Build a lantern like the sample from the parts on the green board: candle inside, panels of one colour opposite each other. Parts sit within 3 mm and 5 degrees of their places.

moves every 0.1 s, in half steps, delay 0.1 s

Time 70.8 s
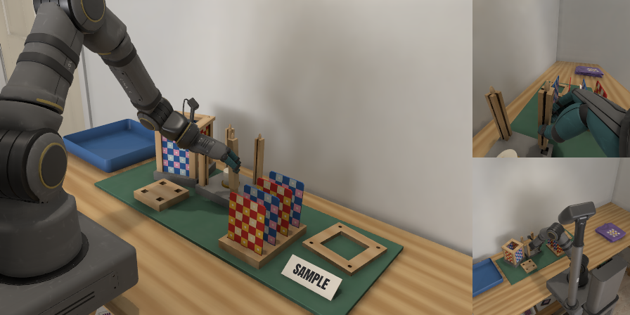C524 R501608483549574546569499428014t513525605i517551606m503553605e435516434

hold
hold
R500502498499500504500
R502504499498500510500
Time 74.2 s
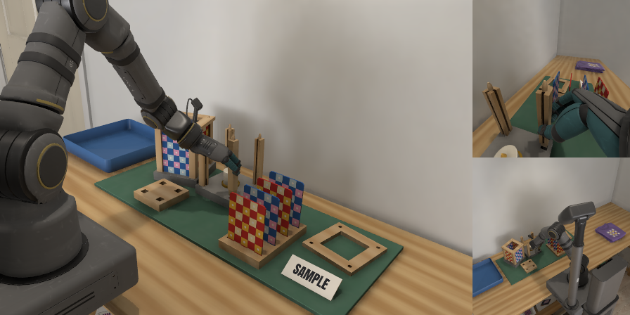C524 R501609483544576548569505428015t513525605i518551605m504553605e437515433

R502510499
R502512500
R500512500
R500514500
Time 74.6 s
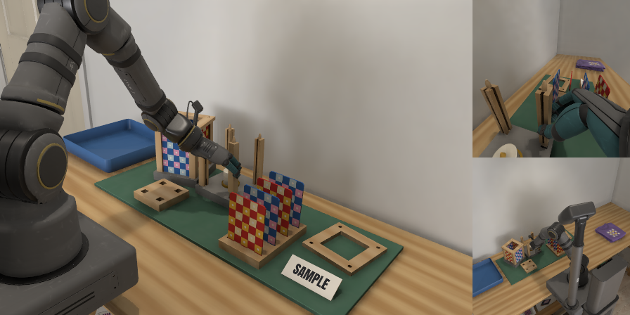C524 R501611483544576548569506428015t513525605i518551605m504553605e437516434

R500512500
R502512499
R502512499
R502514499
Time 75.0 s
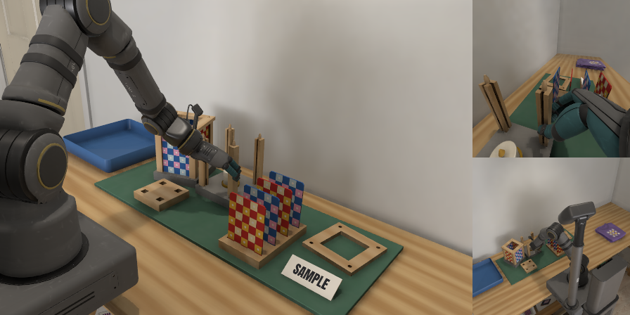C524 R501613483544576548569506428015t514525605i518552605m504553605e437517435

R500514500
R500512500
R500510500
hold
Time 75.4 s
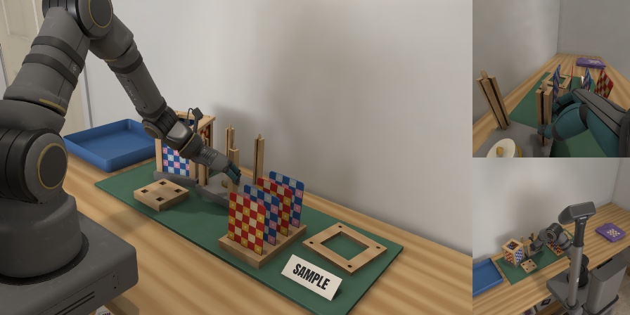C524 R501615483544576548569506428015t514525605i518552605m504553605e438518436

R502498500
R502498500
hold
hold
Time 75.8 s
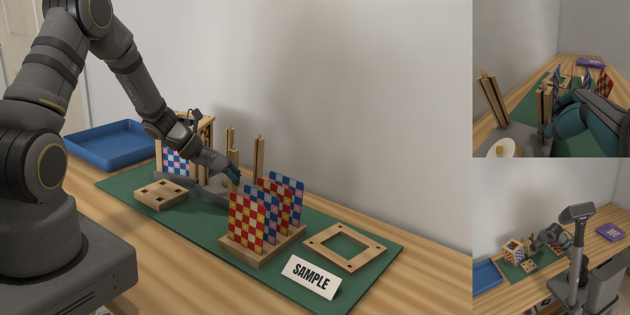C524 R501616483544576548569506428014t514525605i518551605m504553605e438519436

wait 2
Rt500504499i500498500
R502498499t500501500i500499500m500499500
Rt500499500i500501500m500501500
Rt500498500i500502500m500502500
Rt500498500m500503500
Rt500497500i500503500m500503500
Rt500493500i500507500m500507500
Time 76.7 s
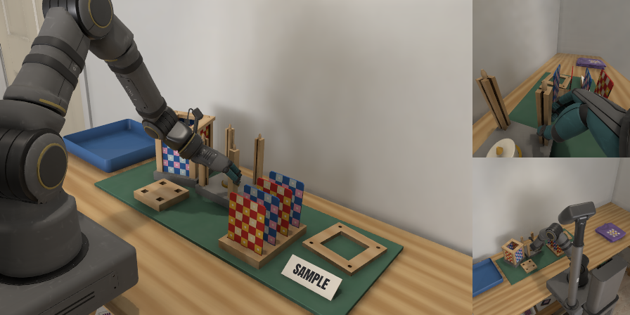C524 R501615483544576548569506428019t514523605i518554605m504555605e438518436

Rt500493499i500508500
Rt499495499
R497496497
R487486487
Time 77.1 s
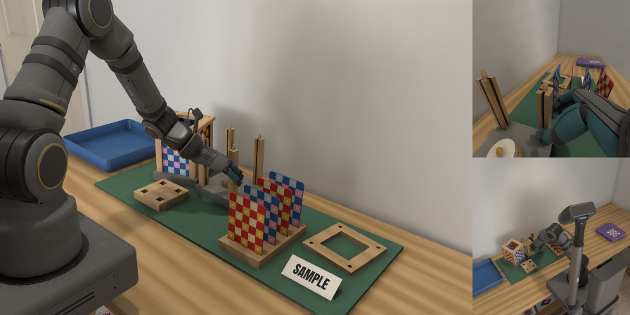C524 R501615483544576548569506428032t513517605i518561605m504561605e438518436

R476476478502496500500t500506500i500496500m500496500
R473472473505486497500t500506500i500495500m500495500
R475474474507476496500i500495500m500495500
R480480479510466494500t500501500i500499500m500499500
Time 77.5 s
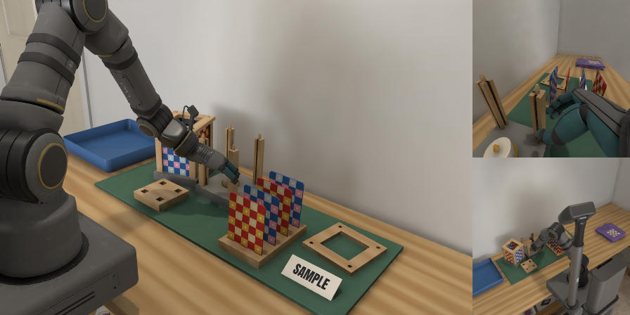C524 R498612481543575550571506430027t513520605i518559605m504559605e436515433

R483484484512460493500t500505499i499497499m500498499
R487488485514456493500t500502500i500498500m500498500
R489492487514454493500t500503500m500499500
R493494488514452493500t500503499i500497500m500499500
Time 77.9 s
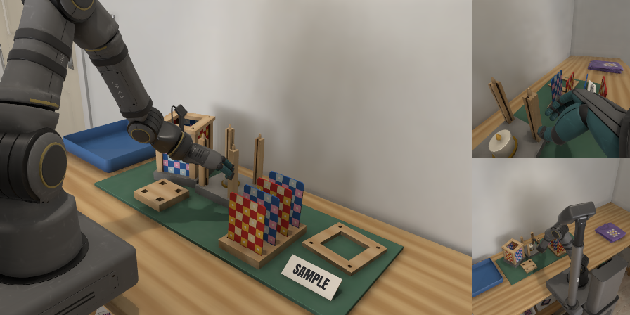C524 R495609478535570562584507446020t513524604i518556605m504556605e434511427

R496496491512452493500t500499500i500501500
R500496492512450495500t500499500i500499500
R504494493510450494500
R511488488505450497500
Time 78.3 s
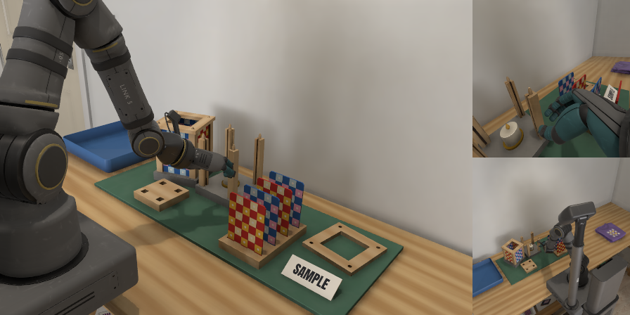C524 R494608477523565573594506466018t513525604i518555605m504555605e437509423

R521480482499450498500
R537474474494450499500
R553468465492450498500i500501500
R569466459490452498500
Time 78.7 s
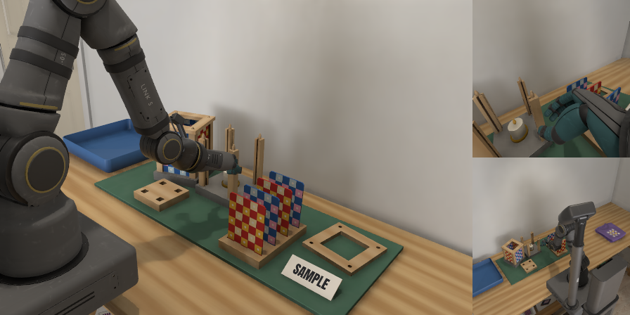C524 R496606475501563578600504495018t513524604i518554605m504555605e442507417

R583464454491452496500
R592464452489452495500
R596466451488452497500
R593472454488452497500
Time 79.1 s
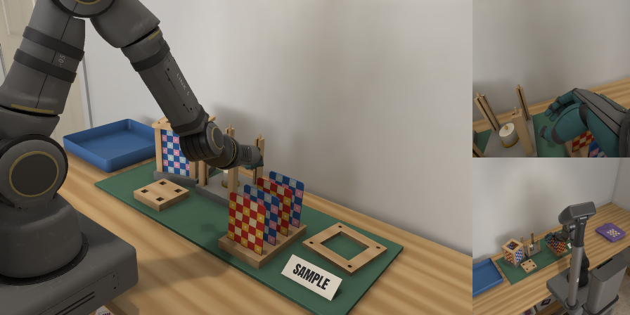C524 R508600469483566573598502521019t513524604i518555605m504555605e448507410

R588478457488452497500
R581484463488452497500
R573490470490452500500
R565498478495452503500
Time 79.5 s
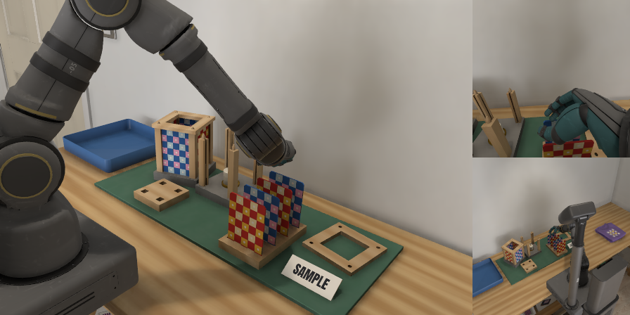C524 R522596462467571563589502545019t513524604i518555605m504555605e458511409

R559508483503454507500
R560520488510454511500
R555532494514460511500
R534540502510472509500
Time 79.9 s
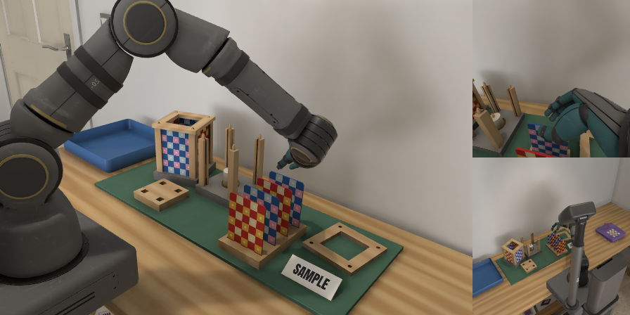C524 R531596459450570552575505566019t513524604i518555605m504555605e471522411

R513538507507484504500
R500526508
R497514505
hold
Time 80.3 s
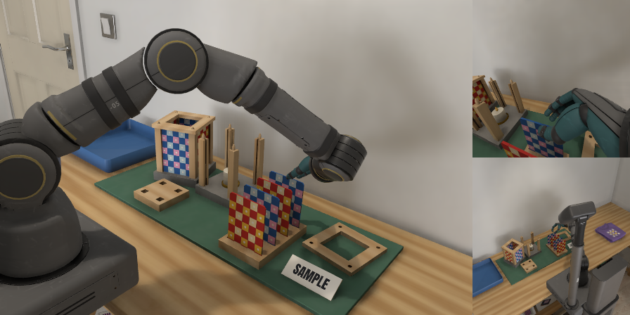C524 R535602459441565548566504575019t513524604i518555605m504555605e479533411

hold
hold
hold
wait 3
R495510505t500503500i500496500m500497500
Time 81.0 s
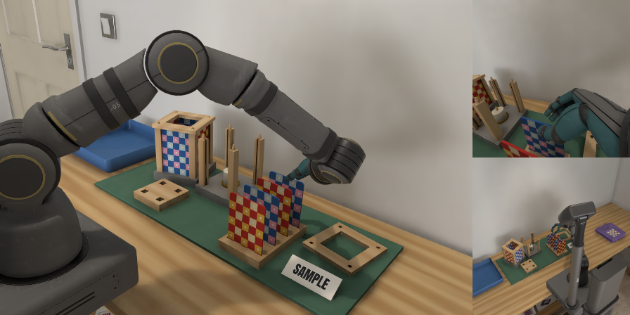C524 R535602459441565548565503576019t513524604i518555605m504555605e479533411

R488522507t500504500i500495500m500496500
R483530512i500495500m500496500
R483530512t500504500i500495500m500496500
R488522509t500503500i500495500m500496500
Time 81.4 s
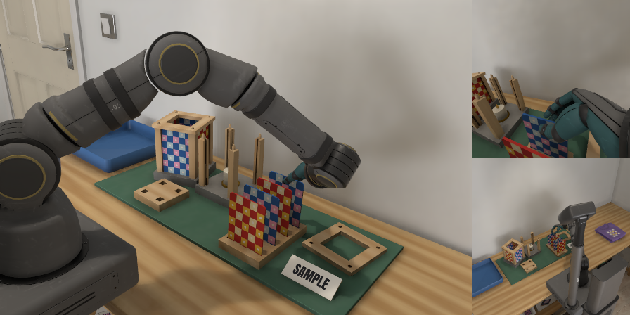C524 R533606461441565548565503575011t513527604i518550605m504552605e479534411

Rt500503500i500495500m500496500
Rt500504500i500494500m500496500
Ri500495500m500496500
Rt499504500m500496500
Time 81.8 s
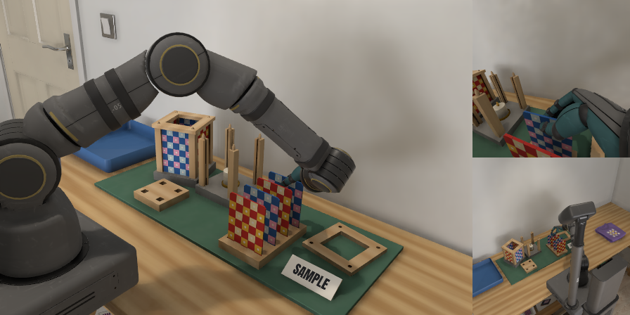C524 R532608462441565548565503575003t513531604i518545606m504547605e479534412

Rt499499500i500498499m500496500
Rt500503499i499496499m499500500
Rt501508497i499494498m500500499
Rt501513495i499494497m500499498
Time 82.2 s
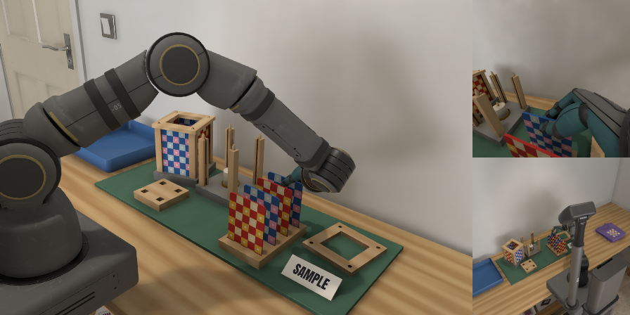C524 R532608462441565548565503575001t513530605i518542606m503544605e479534412

R499498498502500499500t501512496m500499499
R497494495505500495500i499493497m500498499
R497476495t501509497
R497456497
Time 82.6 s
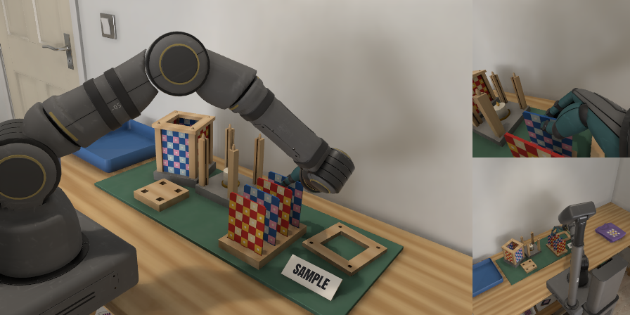C524 R531607461442566549566502576000t513532604i517543606m503545604e479534412

R496434501
R489420504
R473404512t501508498
R452392520499500498500
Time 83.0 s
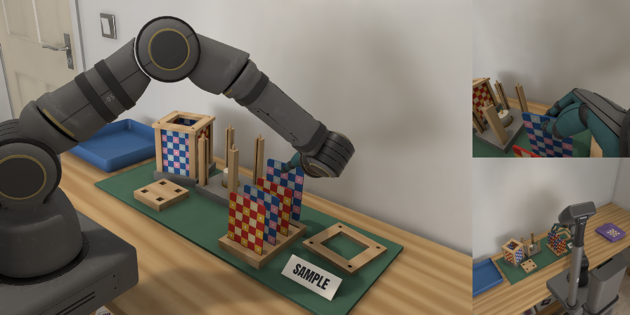C524 R530598461443566549566500575000t513532604i517543606m503545604e476529411

R438382527
R429376531497500497500
R424376535
R421378541
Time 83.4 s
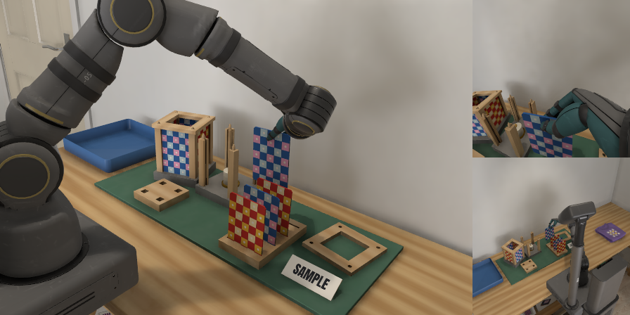C524 R521579465444567549566500575000t513532604i517543605m503545604e465516410

R415388554499498498500
R412406568497498497500
R410440588495498495500
R410472602495500495500
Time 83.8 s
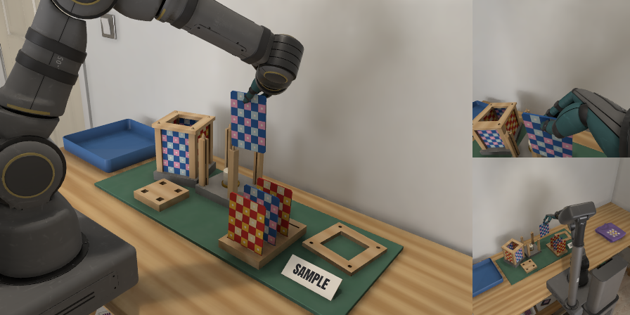C524 R510564473445568548566500575000t513532604i517543605m503545604e450507407

R412494605495500495500
R417504598495500495500
R438516572495500495500
R461526544497500495500
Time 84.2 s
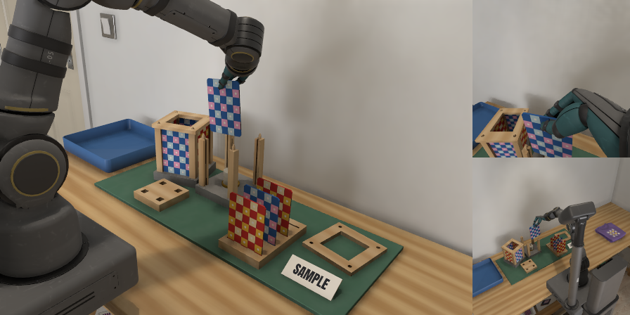C524 R494561490447572545566501575000t513532604i517543605m503545605e442504407

R483524521
Ri500494498
hold
R500502500
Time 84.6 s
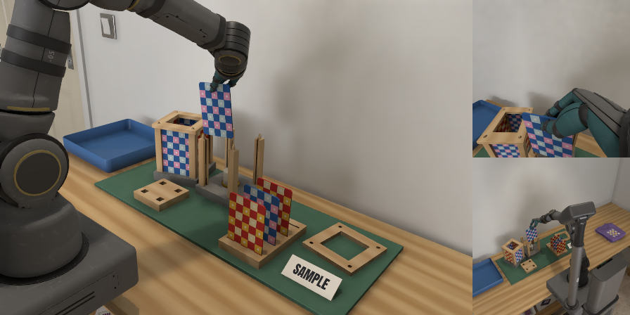C524 R491565494448573545566500575000t513532604i518543606m503545605e441504408

hold
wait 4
R503500497500504500500
R504500493500508502500
R506500491501512502500
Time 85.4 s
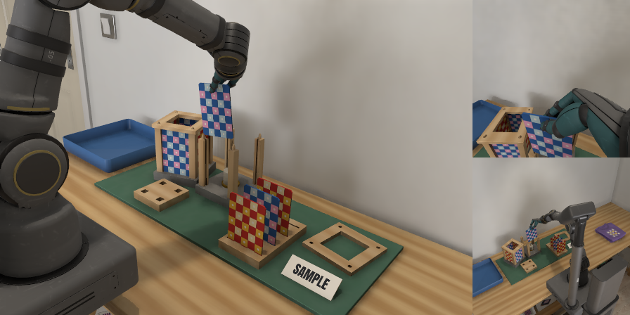C524 R491565494449573545566500575000t513532604i518543606m503545605e441504408

R507504489501512502500
R507512487
R505520487
R505526489
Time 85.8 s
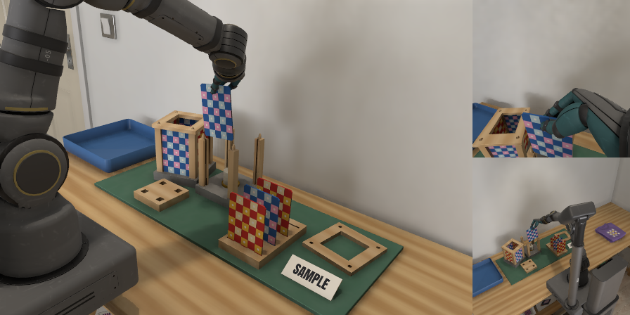C524 R492565492451572548570500571000t513532604i518543606m503545605e440503407

R503526495
R497520503500502500500
R491512510500504500500
R491506510500506500500
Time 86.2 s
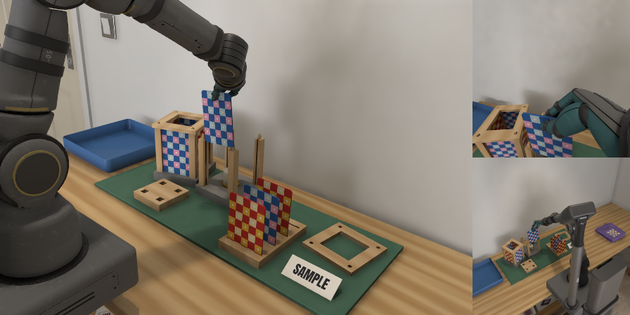C524 R492569491451572549571500571000t513532604i518543606m503545605e441504407

R496502509500508500500
R501500506500510500500
R503500507500512500500
R503498507500512500500
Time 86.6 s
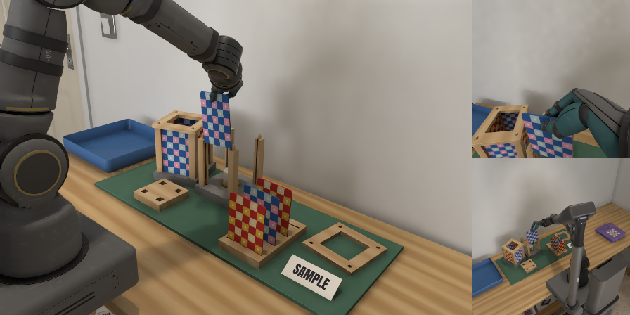C524 R491570493453572551574500568000t513532604i518543606m503545605e440503407

R503498507500510500500
R500498502500502500500
R498500500500496500500
R499500498500494500500
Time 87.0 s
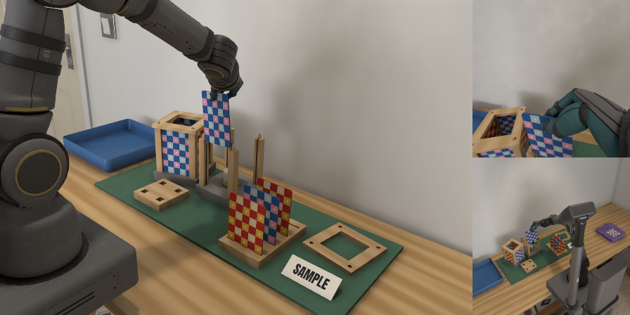C524 R491570494456572553577500564000t513532604i518543606m503545605e439503406

hold
hold
hold
hold
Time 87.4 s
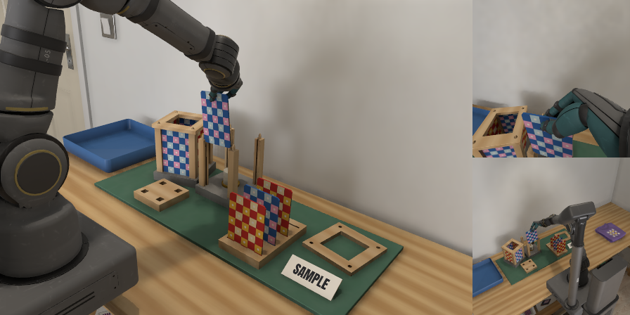C524 R491570494454572552575500566000t513532604i518543606m503545605e439503407

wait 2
R495500505
R489500510500498502500
R489508510t502509497
R494514507
R502514499500500500500
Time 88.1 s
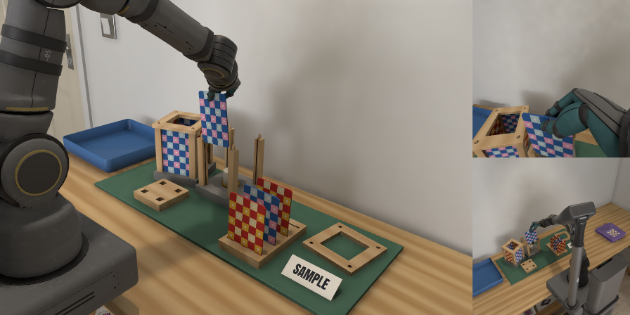C524 R489571495453572551575501566000t513532604i518543606m503545605e439503407

R510508492
R512504491500496500500
R512502495500492500500
R511500498500488500500
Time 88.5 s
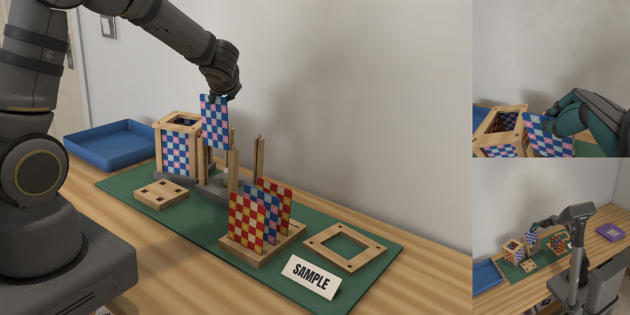C524 R490572494453572551574501567000t513532604i518543606m503545605e440504408

R508500502500488500500
R506500501500486500500
R505502503500488500500
R502508500500496500500
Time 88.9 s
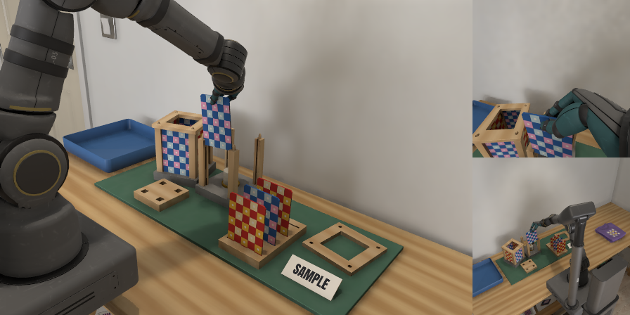C524 R491572494450572548569501572000t513532604i518543606m503545605e442505409

R500512498500506500500
R502518492505508505500
R509522490508506510500
R513524489511502513500
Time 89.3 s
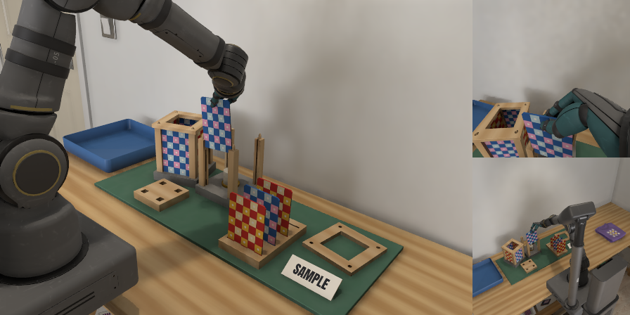C524 R491574494450571549570501571000t513532604i518543606m504545605e443505410

R515524489511502513500
hold
hold
R503502497501500502500
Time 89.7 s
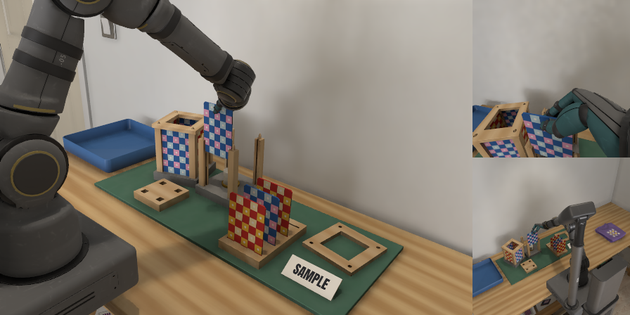C524 R493577492446565553571501570000t513532604i518543606m504545605e446506411

hold
R502500499
hold
hold
R502516500
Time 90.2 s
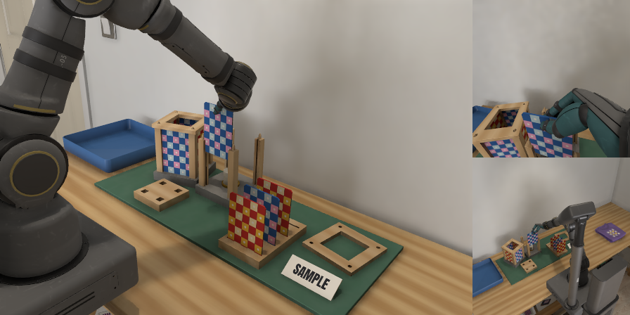C524 R493578492445565553571502570000t513532604i518543606m504545605e447507411

R502534499502500500500
R500554498
R501564496
R500568498
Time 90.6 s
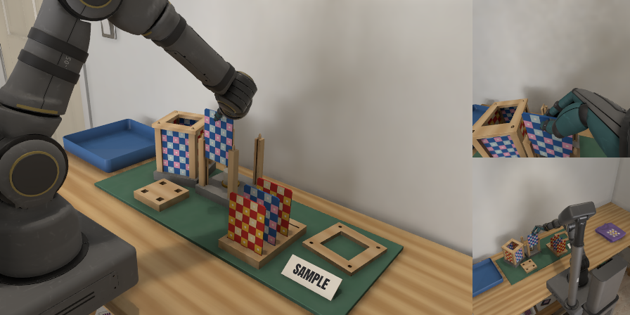C524 R493583492445564554571501571000t513532604i518543606m504545605e448508413

R500568498
R500570498
R500568498
R500558500
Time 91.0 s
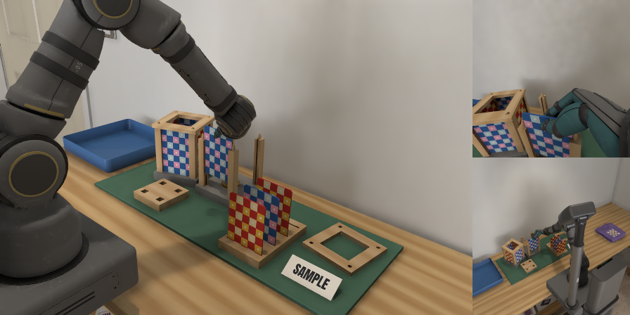C524 R493594492445564554571501571000t513532604i518543606m503545605e453511416

R500544500
R502532500
R502522500
R502514500
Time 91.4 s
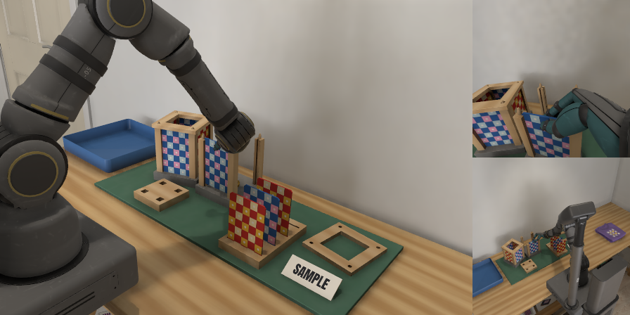C524 R493601492445564554571501571000t513532604i518543606m503545605e457515419

R500508500
hold
hold
hold
hold
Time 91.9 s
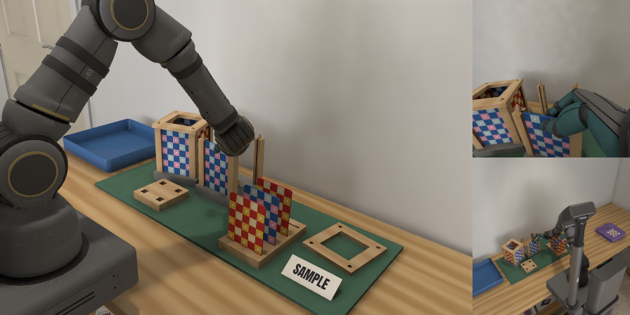C524 R493602492445564554571501571000t513532604i518543606m504545605e458516420

hold
R502498499500498500500t501504498i500497499m500499499
Rt499500500i500499500m500499500
Rt500499500i500501500m500501500
R500498500t500499500i500502500m500502500
Rt500498500i500504500m500503500
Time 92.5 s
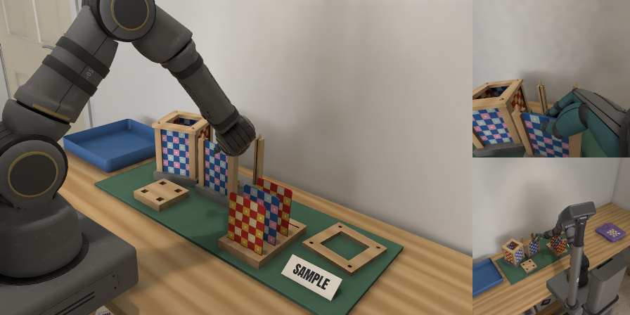C524 R494602492445564554570501571001t513531605i518544606m503545605e458516420

Rt500498500i500505500m500504500
Rt500492499i500515500m500508500
Rt500493500i500512499
Rt500496500i500509499m500505501
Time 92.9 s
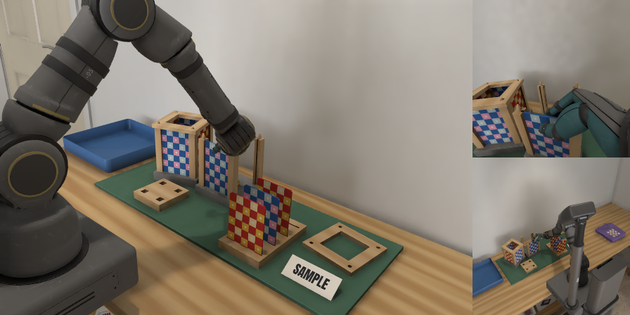C524 R493602492445564553570501571012t513526604i518549607m503551605e458516420

R502496499i500503499
R510480492
R521460490
R532442503501500502500
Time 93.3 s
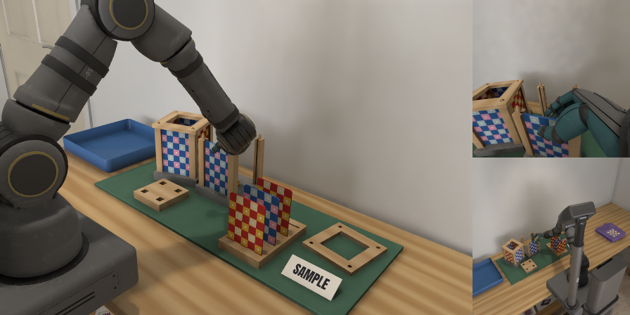C524 R494601491445564553570501571019t513524605i518555605m503555606e457515420

R540432512503500503500
R552436481501498502500
R562446437500496502500
R568460395498496500500
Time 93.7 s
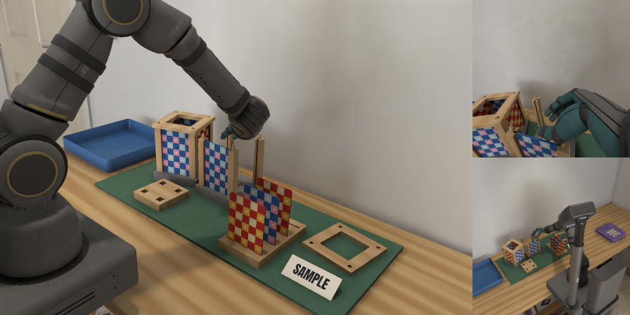C524 R499592492444563554570501571019t513524605i518555605m503555606e456514418

R569472374496496499500
R570486369496496499500
R573500371496496499500
R580524379496494499500
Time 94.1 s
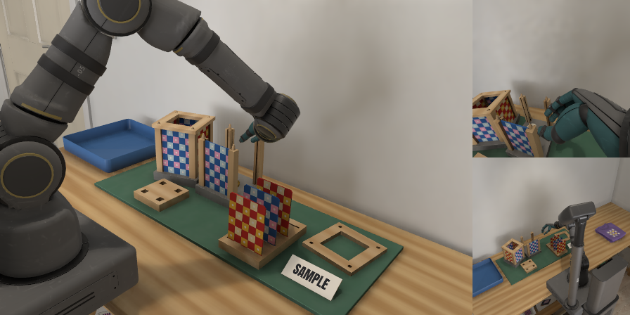C524 R511587472443564552569502573019t513524605i518555605m503555606e459513412

R583544390496494501500
R582562406
R569570424498496501500
R542568454
